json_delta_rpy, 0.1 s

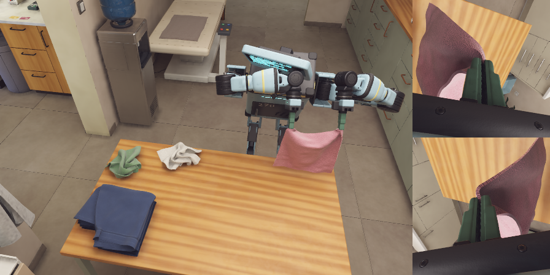R 484 48 1123, 57 6 -82, -81 -7 -58, 2. L 467 264 1135, 57 7 -82, 81 8 58, 3. Base. Camera 1556 -145 2033, -71 -13 -69, -18 98 0

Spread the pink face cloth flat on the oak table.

{"right": {"grip": 0.00}, "left": {"grip": 0.00}, "base": {"forward": -5.2, "left": 9.7, "turn_left": 0.0}}
